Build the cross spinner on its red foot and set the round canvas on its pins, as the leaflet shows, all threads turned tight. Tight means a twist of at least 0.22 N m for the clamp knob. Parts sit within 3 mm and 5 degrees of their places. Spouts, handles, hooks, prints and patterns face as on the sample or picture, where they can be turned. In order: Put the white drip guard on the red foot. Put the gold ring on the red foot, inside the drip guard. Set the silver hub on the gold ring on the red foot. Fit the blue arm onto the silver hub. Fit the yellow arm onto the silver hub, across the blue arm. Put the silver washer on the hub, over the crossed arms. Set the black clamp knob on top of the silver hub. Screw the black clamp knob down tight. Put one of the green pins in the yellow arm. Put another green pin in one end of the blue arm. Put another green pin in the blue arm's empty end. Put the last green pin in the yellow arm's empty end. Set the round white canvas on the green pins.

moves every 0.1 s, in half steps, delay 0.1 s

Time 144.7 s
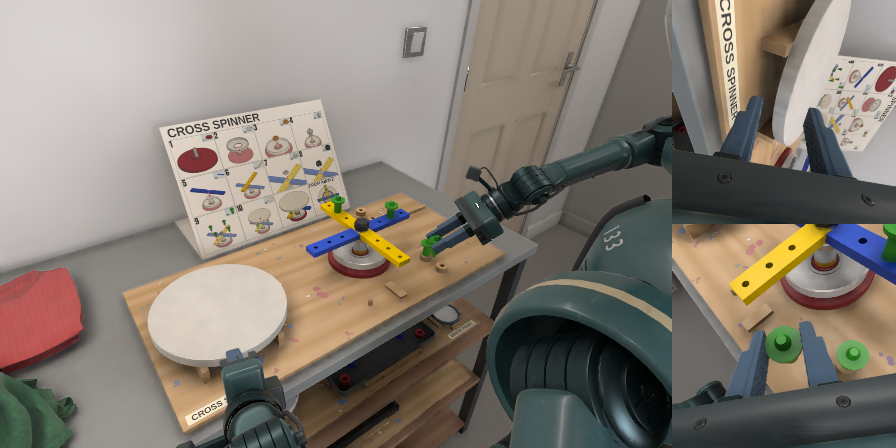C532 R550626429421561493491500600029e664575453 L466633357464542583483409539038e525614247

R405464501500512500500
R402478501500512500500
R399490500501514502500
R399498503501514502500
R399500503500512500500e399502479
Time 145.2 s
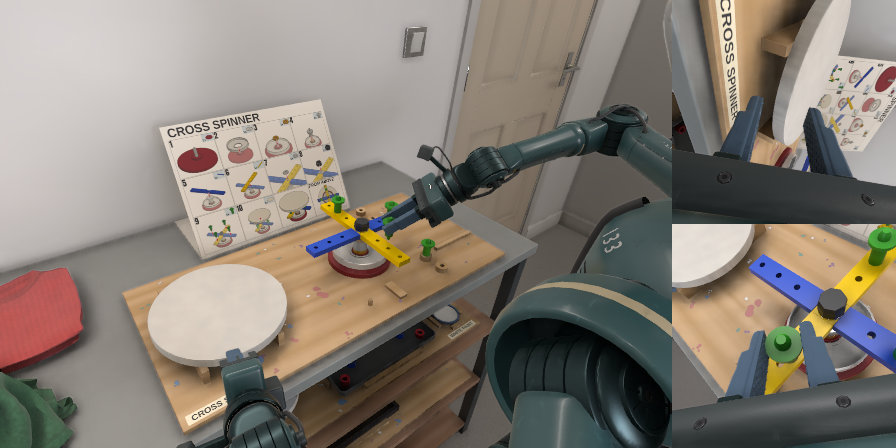C532 R524618430421561502503500600029e638573454 L466633357464542583483409539038e525614247

R405502501500512500500e404500473
R412500501501512502500
R433502501501508502500
R458500502500506500500
R481502503
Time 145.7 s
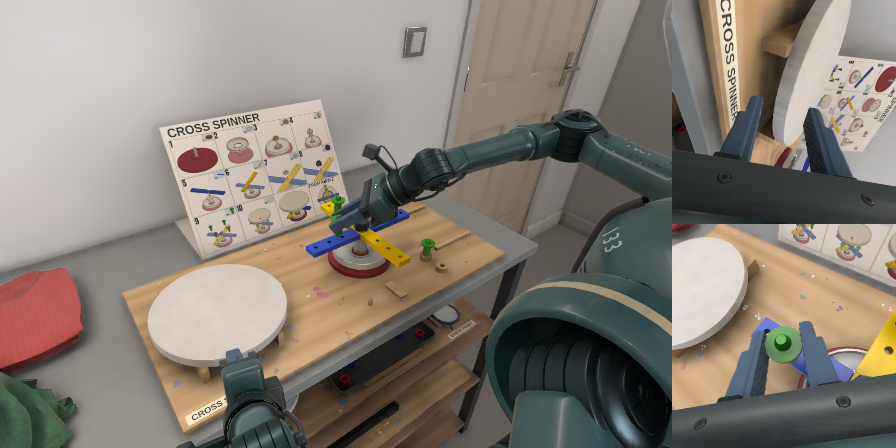C532 R500617430422561510513500599029e614574447 L466633357464542583483409539038e525614247

R494502502
hold
hold
R500514500
R496524498
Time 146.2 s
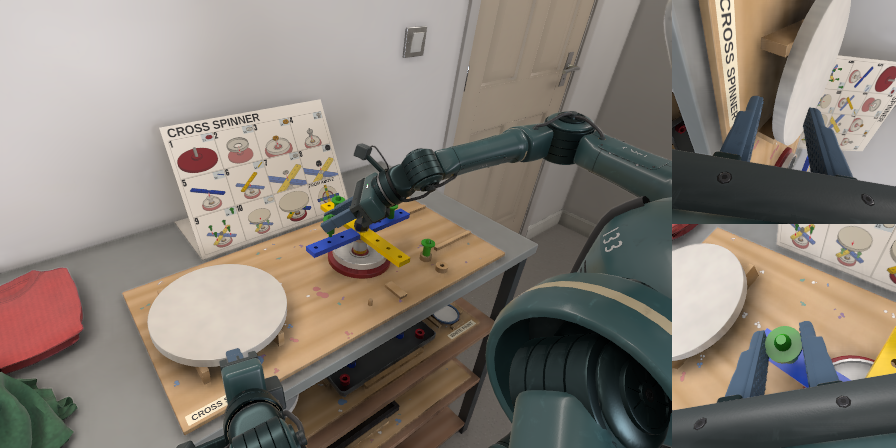C532 R497618431422561511514500599029e612574446 L466633357464542583483409539038e525614247

R493524497503500498500
R493514497506500494500
R496514498506500494500
R499514498
hold
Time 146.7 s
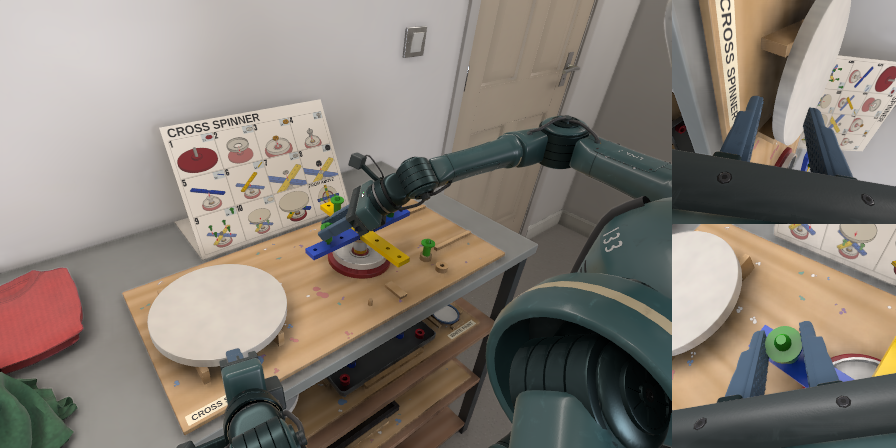C532 R496622430424563513514497599029e609576445 L466633357464542583483409539038e525614247

R500510500499500498500
hold
hold
R502516499501500497500
R502524499499500496500
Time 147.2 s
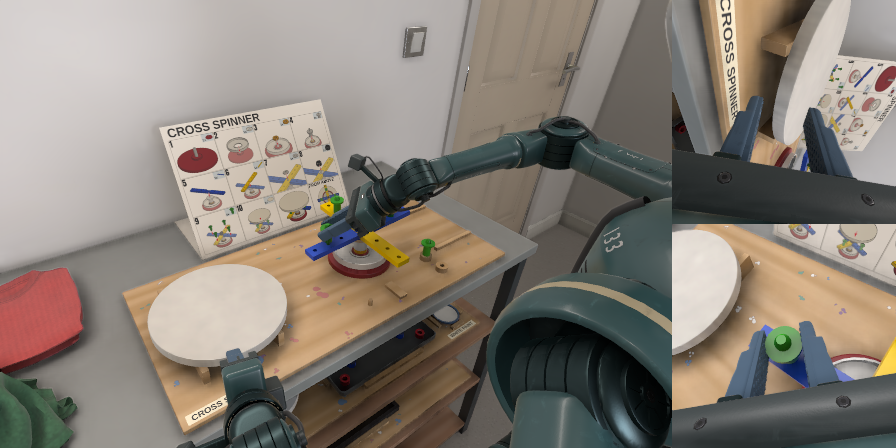C532 R496623430424563513514496599029e609576445 L466633357464542583483409539038e525614247

R500530500498500494500
R500536500500500493500
R502540499e492504496
R503544501500500493500e493510497
Re492512496
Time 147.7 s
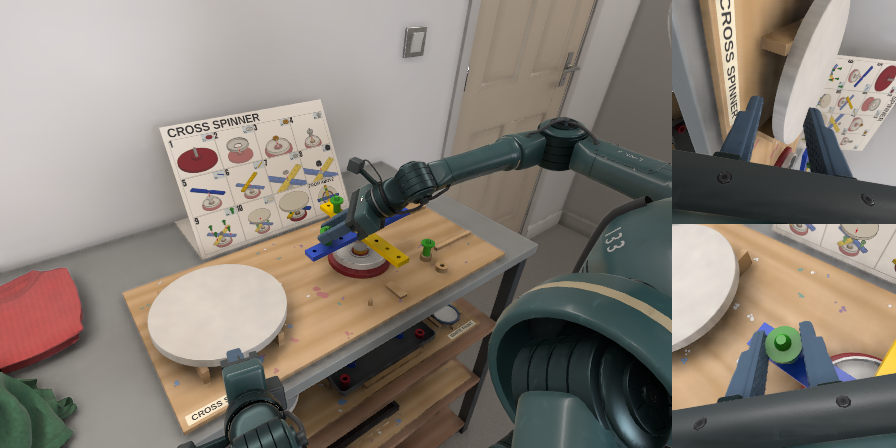C532 R496624430424564514514495599029e608576444 L466633357464542583483409539038e525614247

R501536502
hold
hold
R502528503495502496500
R502520503494502499500
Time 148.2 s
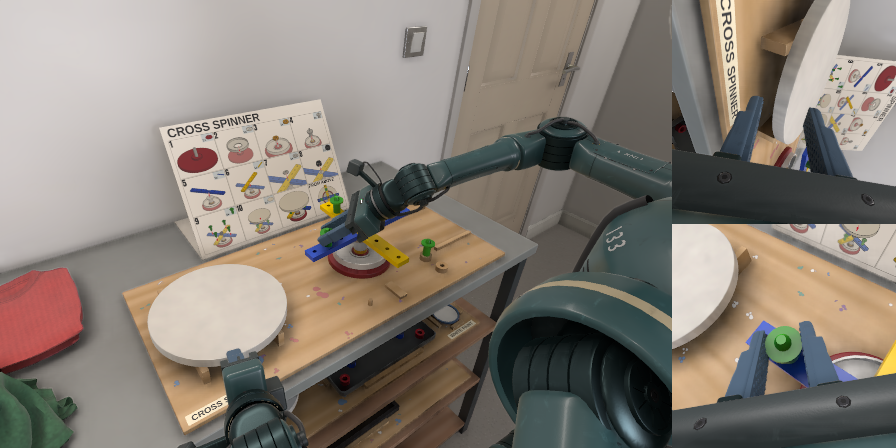C532 R496625430425564514514494599029e608576444 L466633357464542583483409539038e525614247

R503512505494504502500
R502504506493504504500
R502500506493502504500
R502496506496502505515
R502496506
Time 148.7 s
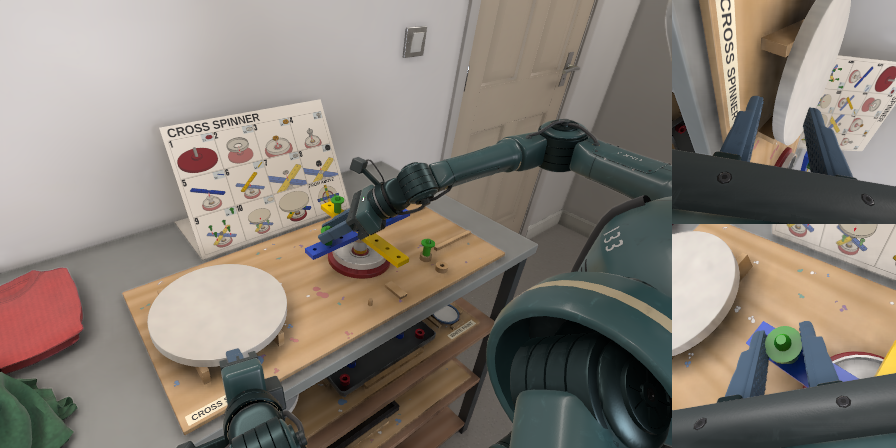C532 R496624431423562513516499599030e610578445 L466633357464542583483409539038e525614247

hold
hold
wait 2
R502498499
R509484499
R521470498500500500503
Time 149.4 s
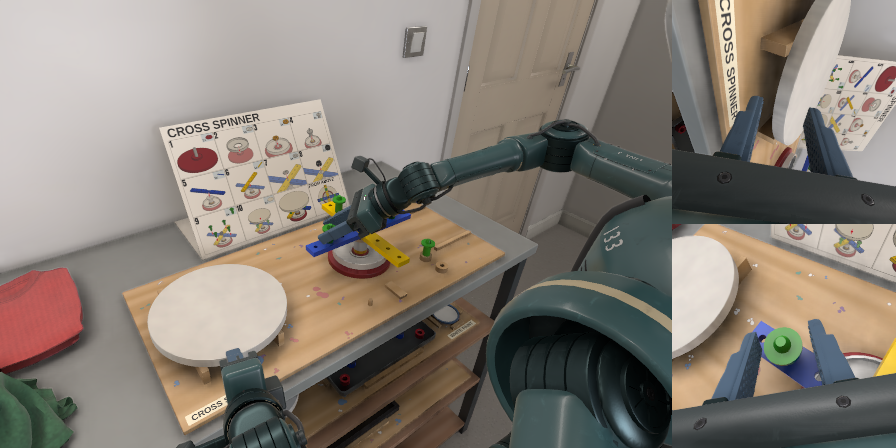C532 R497624431422561513516500599044e611578446 L466633357464542583483409539038e525614247

R542462501
R560462508e560472525
R579476517e577478528
R591492524500498500500e591488528
R594504526e599502525
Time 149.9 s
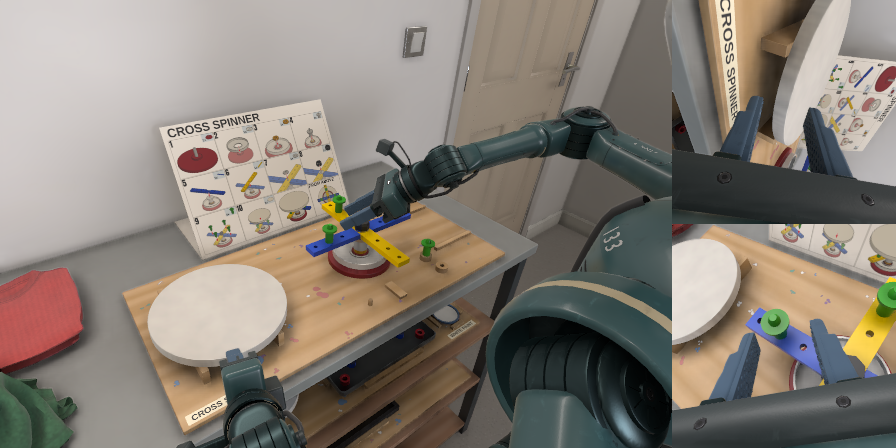C532 R510615433422561513516500599047e623572451 L466633357464542583483409539038e525614247

R596510525e602506518
R596520525e604510512
R593526527501498502500e604514505
R589534525e599516496
R588540523e594518490 Le499502498
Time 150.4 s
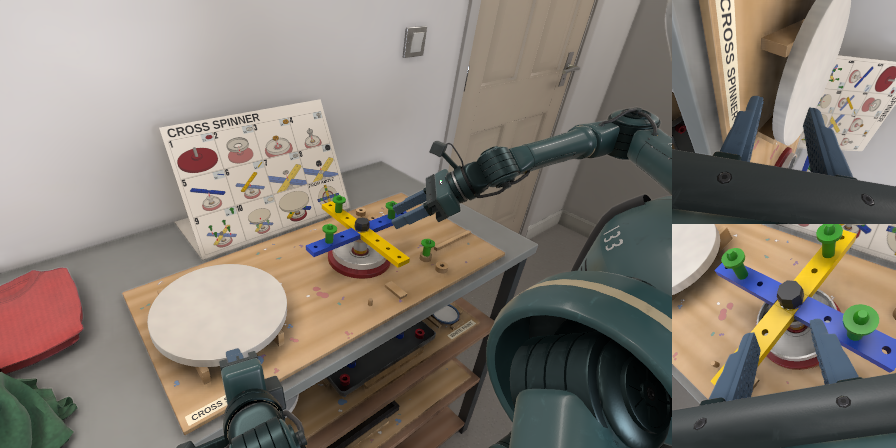C532 R536618439421560512515500599047e650574454 L466633357464542583483409539038e525613247

R581540520e589520486
R574534520e579512481
R556532515e559508484
R534520511498500501500
R516510506
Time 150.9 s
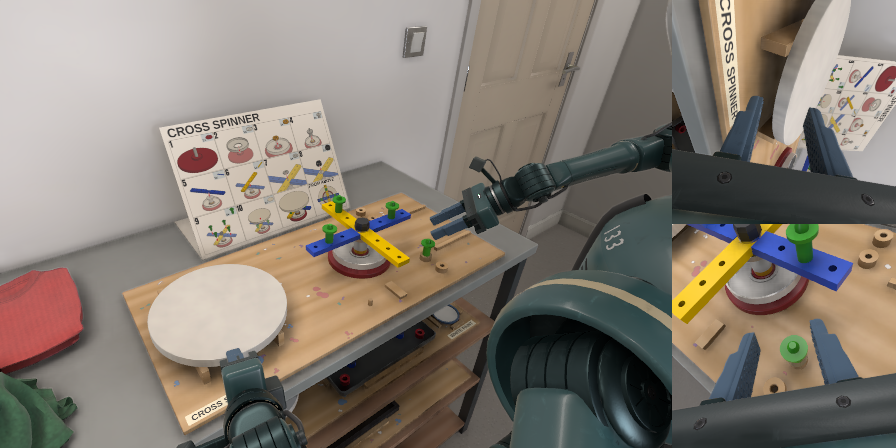C532 R556628444421560512515500599047e672578450 L466633357464542583483409539038e525613246

hold
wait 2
R500500500
R500502500
R493514500
R486526500
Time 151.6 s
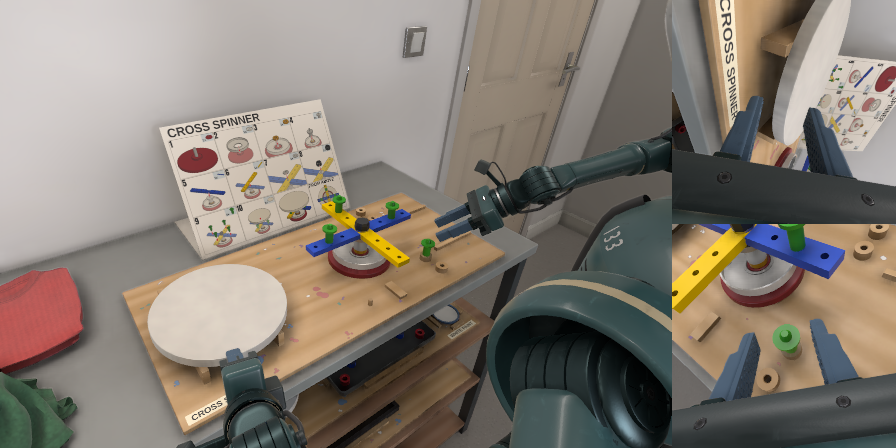C532 R559629445421560511515500599047e675579449 L466633357464542583483409539038e525613246

R478538500
R475544502
R478538500
R486526500
R494512502
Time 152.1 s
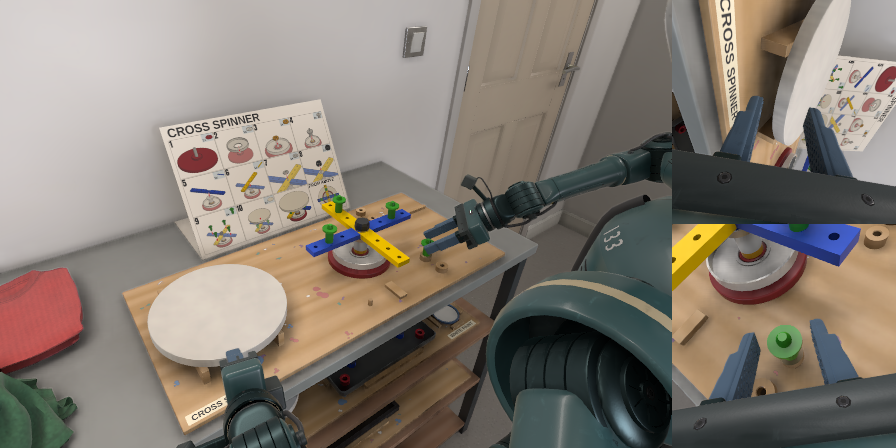C532 R553639445421560511514500599047e668585451 L466633357464542583483409539038e525613246

R498504501
hold
R500500500500500500460
R500500500500500500460
R500500500500500500460
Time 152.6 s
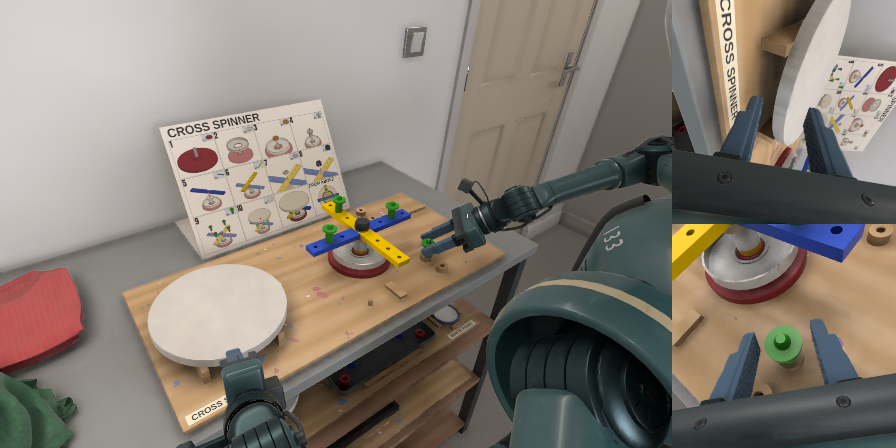C532 R552640445421560511514500599042e667586451 L466633357464542583483409539038e525613246

R500500500500500500462
hold
hold
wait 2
R500484500
R499464498e499470503
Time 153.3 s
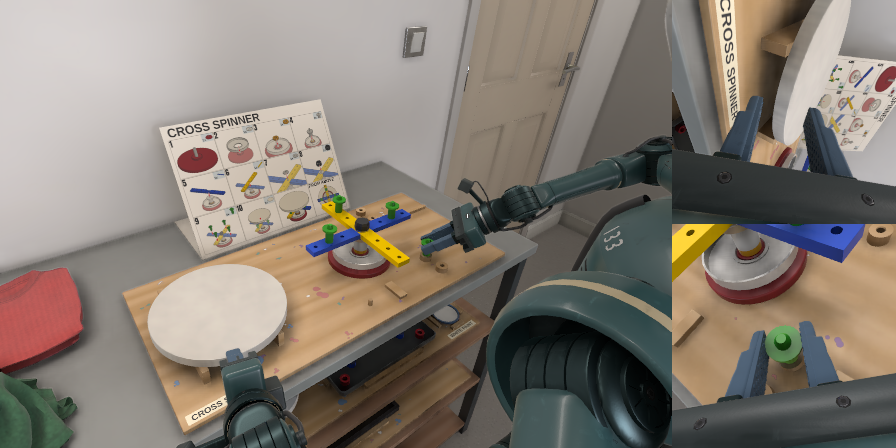C532 R552640445421560511514500599029e667586451 L466633357464542583483409539038e525613246

R493444493
R483432485
R469428475
R456430467
R444448456e433474511
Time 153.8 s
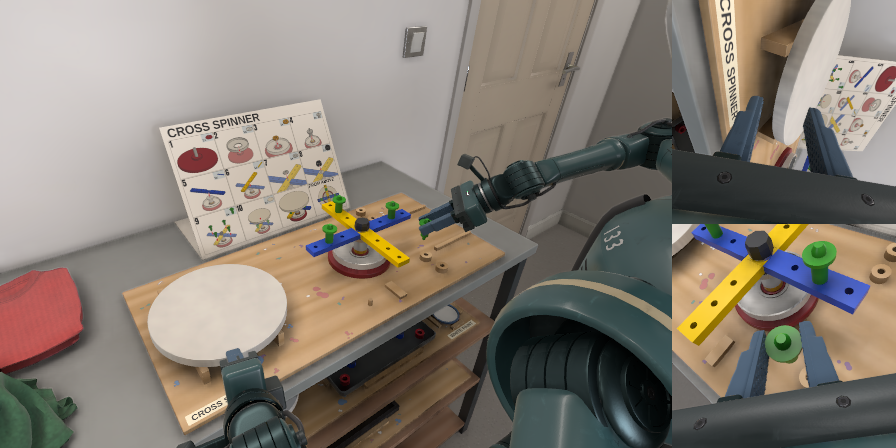C532 R547624441421560511514500599029e664578453 L466633357464542583483409539038e525613246

R434468448e415484509 Le500500500
R432486449e411496504
R439498452
R455498465
R470500477
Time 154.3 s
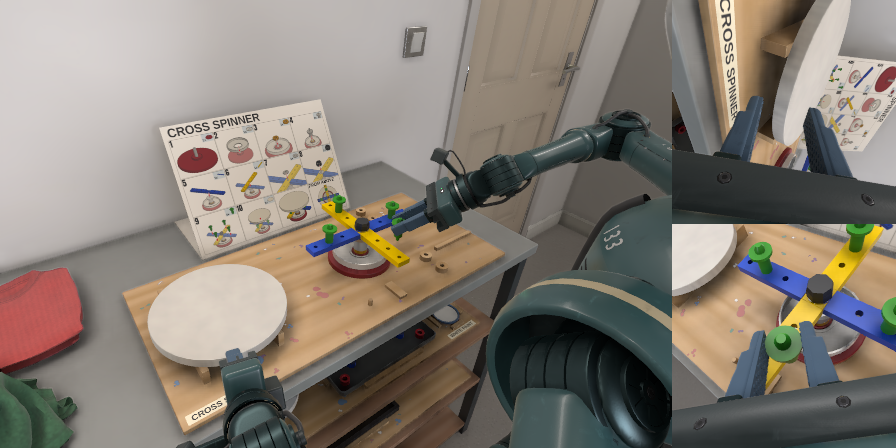C532 R531618429421560511514500599029e643575454 L466633357464542583483409539038e525613246

R485500488
hold
hold
hold
R499514498
R496524498502500499500
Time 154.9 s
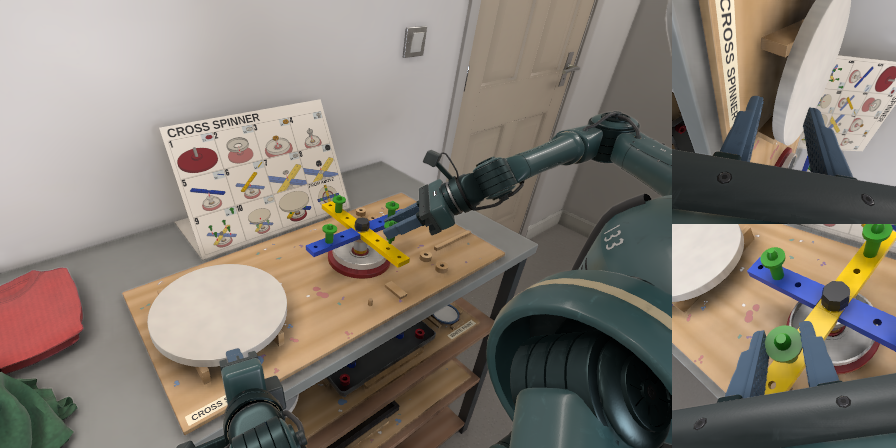C532 R528618427420560512515500599029e638576454 L466633357464542583483409539038e525613246

R498522497504500502500
R501514494508500504500
R504512495506500506500
R503512498
R503510501
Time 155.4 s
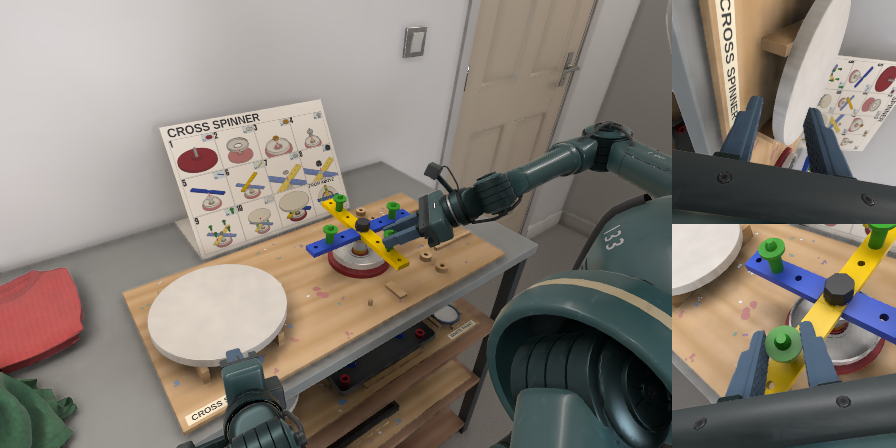C532 R527622425419556514514496599029e637581454 L466633357464542583483409539038e525613246

hold
hold
R500518500501500497500
R500524500
R501530502499500496500e494504499
R501534502
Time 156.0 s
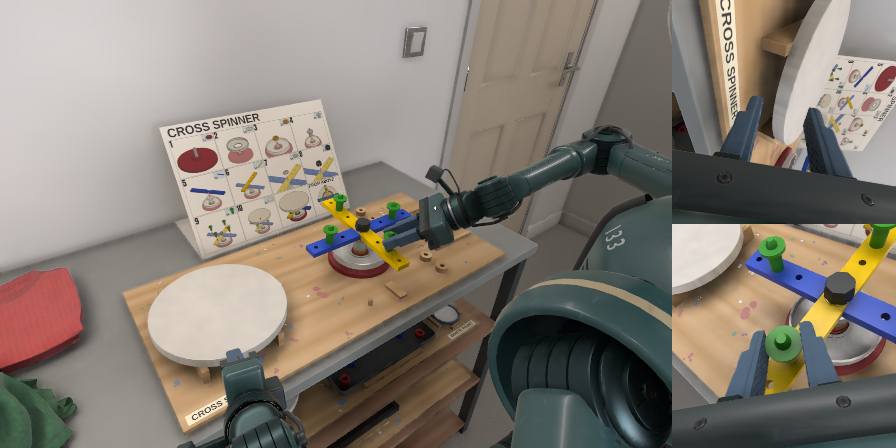C532 R528623425418555514514495599029e638583454 L466633357464542583483409539038e525613246

R501538502
R502542503500502493500
R502538503
hold
hold
R501528504494500492505 L492508520
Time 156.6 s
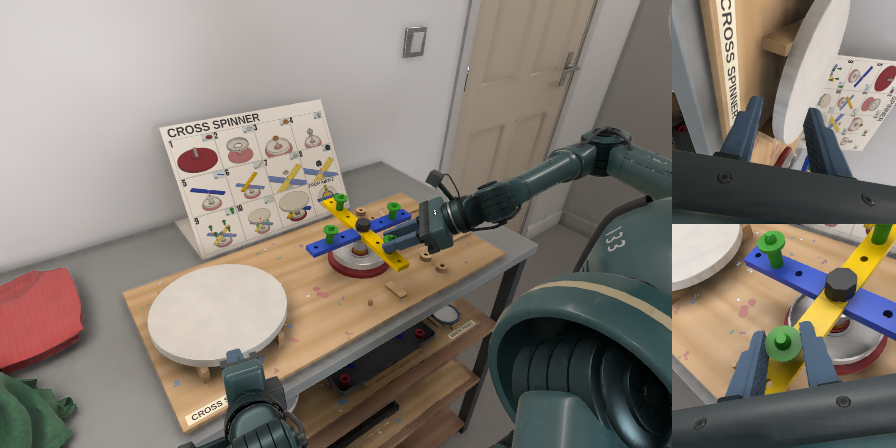C532 R528625425418555515514494599029e637584454 L466633357464542583483409539038e525613246

R501520504492500491500 L484516537
R500512507492498491500 L479522551
R500506507492498491500 L478524553
R499500506493500493500 L482520546e465514533
R499494506494500494515 L488516532500500500495
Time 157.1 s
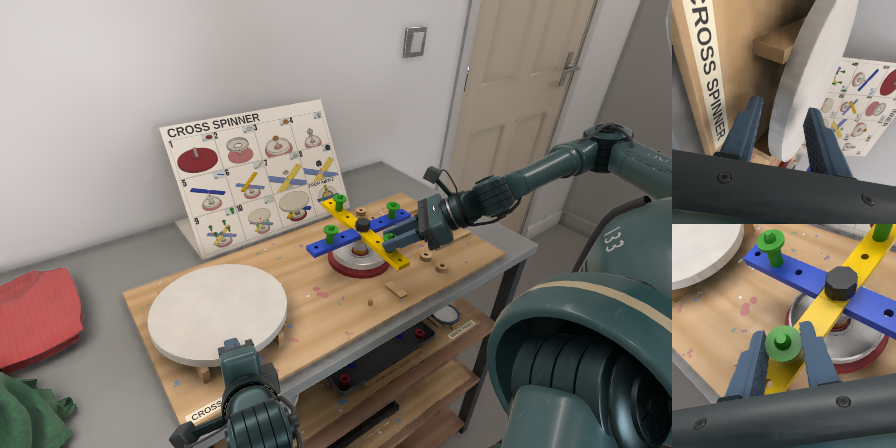C532 R528624426419558511512498599029e638581454 L462637366464542583483409539038e517618254

L494502516507500503500
L497490507514500507500
L498488501517500508495
R500496500 L500486500517500508500
R507486500 L500486500517500508495
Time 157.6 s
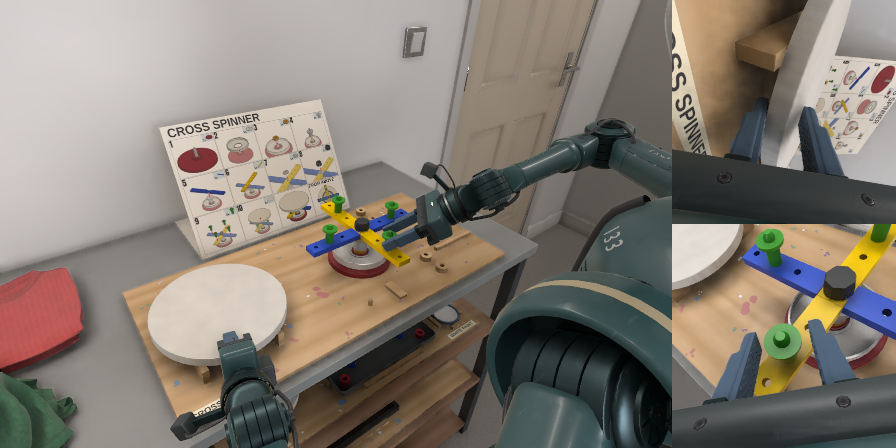C532 R527623427420560510512500599044e638579454 L460637371463534586487406531028e516621256

R517472500500500500540 L501486502517500508500
R530460509499496503540e544470504 L499484503517500508495
R542454520500492507540e570468504 L498484501517500508500
R550460539499484513540e593476498 L500486500516500506495
R553472551498480516540e603480491 L500488500514500507500
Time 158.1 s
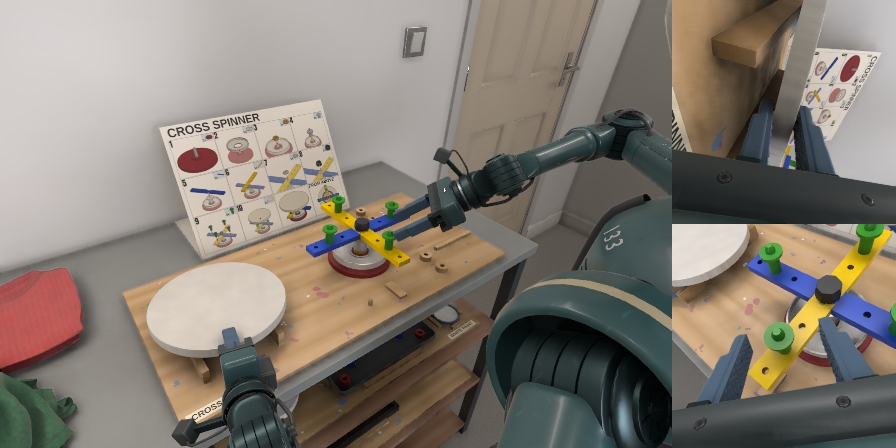C532 R534615429419558507509500600066e647574455 L460633371461516591493401515019e517619255

R545482549497482514535 L500494500508500504495
R533486538498484511500 L500498500
R527488533499486510500 L500498500500500500495
R528490532499488510500
R530490533499490510500e544520490
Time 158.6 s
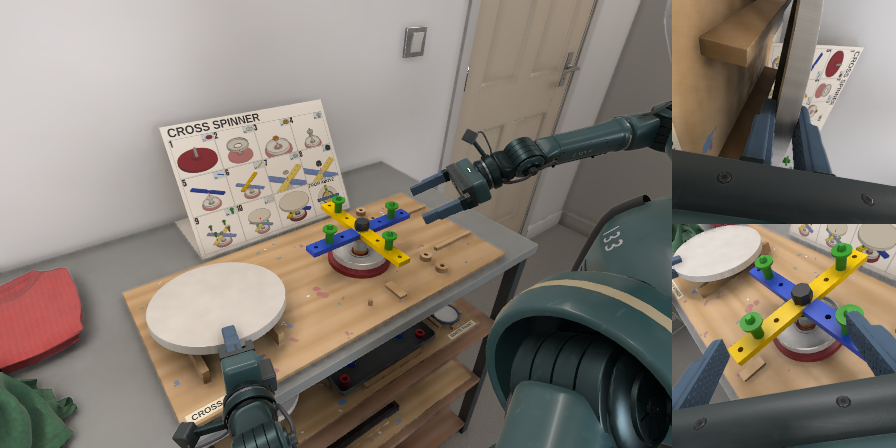C532 R545610440412548493493502600110e666568451 L460631371461509591496400508016e516617254

R528490532499488510500e545558492
R528490532498486508500e538566492
R531488532499486510500e534556487
R538486539499484513500
R543484546500482514500
